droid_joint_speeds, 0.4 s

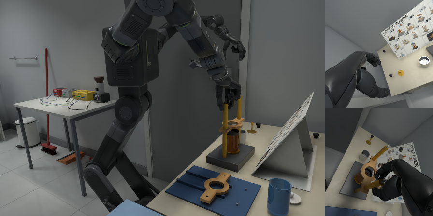R joints 125 43 -146 122 79 -17 26, 399 -137 258, 0 0 -100, 59 81 -1, 23, tips 15 28 125, 24 66 126, 7 66 125, -10 40 66, -21 40 59. L joints -30 118 37 115 96 -50 28, 449 288 417, 0 0 -100, -95 30 0, 70, tips 15 -4 124, 24 -89 126, 6 -90 126, -10 -40 66, -22 -39 59. Torso joints 375. Base. Camera 370 -1037 503, -23 94 -27, 97 23 -5

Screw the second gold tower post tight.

[-0.49, 0.31, 0.65, -0.24, 0.98, -0.53, -1.69, 0.76, 0.000, 0.000, 0.000, 0.000, 0.000, 0.000, 0.000, 0.000, 0.000, 0.000, 0.000, 0.000, 0.000, 0.000, 0.000, 0.00, 0.00, 0.00, 0.00, 0.00, 0.00, 0.00, 0.27, 0.000, 0.000, 0.000, 0.000, 0.000, 0.000, 0.000, 0.000, 0.000, 0.000, 0.000, 0.000, 0.000, 0.000, 0.000, 0.001, 0.000, 0.000, 0.000]
